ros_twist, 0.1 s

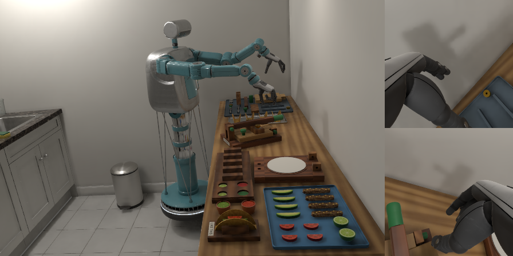R 703 -375 223, 4 16 -99, 97 -25 -1, 28, tips 14 17 124, 15 77 125, 6 43 74. L 680 192 293, -4 18 -98, -99 -16 1, 96, tips 15 12 123, 24 -104 125, 6 -106 125. Base. Camera 950 -2261 734, -34 89 -31, 94 32 -11

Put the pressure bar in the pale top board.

right_twist: {linear: {x: 0.000, y: 0.000, z: 0.000}, angular: {x: 0.00, y: 0.00, z: 0.00}}
right_gripper: {position: 0.028}
right_thumb: {thumb_x: 0.000, thumb_y: 0.000, thumb_z: 0.000}
right_index: {index_x: 0.000, index_y: 0.000, index_z: 0.000}
right_middle: {middle_x: 0.000, middle_y: 0.000, middle_z: 0.000}
left_twist: {linear: {x: -0.065, y: 0.010, z: -0.090}, angular: {x: -0.06, y: -0.02, z: 0.00}}
left_gripper: {position: 0.087}
left_thumb: {thumb_x: 0.000, thumb_y: -0.081, thumb_z: 0.004}
left_index: {index_x: -0.001, index_y: 0.065, index_z: 0.001}
left_middle: {middle_x: 0.000, middle_y: 0.061, middle_z: 0.000}
cmd_vel: {linear: {x: 0.000, y: 0.000}, angular: {z: 0.00}}
